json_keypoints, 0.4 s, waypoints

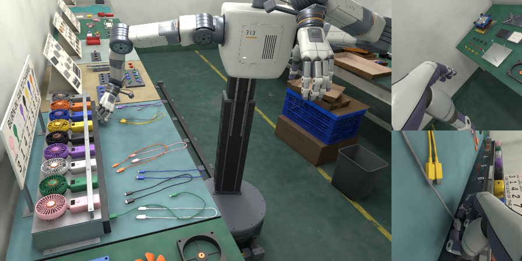R -7 -710 16, 18 -62 -77, 96 28 0, 13, tips 17 27 107, 18 68 108, 6 43 69, -10 41 60, -21 40 54. L 607 -15 498, 0 0 -100, -100 0 0, 96, tips 15 12 123, 21 -106 124, 4 -106 125, -13 -107 122, -28 -104 102. Base. Camera 1285 -321 791, -84 6 -54, 4 100 5
{"right": {"points": [-29.0, -635.8, 107.5, -23.3, -714.8, 15.7, 8.8, -705.3, 15.6], "thumb": [17.3, 27.1, 106.6], "index": [18.0, 68.2, 108.0], "middle": [6.5, 42.8, 68.6], "ring": [-10.0, 40.9, 60.1], "little": [-21.4, 39.9, 54.1]}, "left": {"points": [607.0, -15.5, 617.6, 548.9, -15.5, 497.7, 664.9, -15.4, 497.6], "thumb": [15.1, 12.0, 123.1], "index": [21.1, -105.7, 124.2], "middle": [4.0, -106.2, 125.3], "ring": [-12.5, -106.9, 121.6], "little": [-28.1, -104.4, 102.2]}, "base": [0.0, 0.0, 0.000]}

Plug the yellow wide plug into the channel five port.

{"right": {"points": [-29.8, -629.5, 118.5, -24.6, -708.5, 26.7, 8.3, -698.8, 26.6], "thumb": [17.2, 26.5, 106.7], "index": [17.6, 67.5, 108.0], "middle": [6.5, 43.7, 73.8], "ring": [-10.0, 40.9, 62.7], "little": [-21.6, 39.9, 56.7]}, "left": {"points": [607.0, -15.5, 617.4, 548.9, -15.6, 497.5, 664.9, -15.4, 497.3]}}
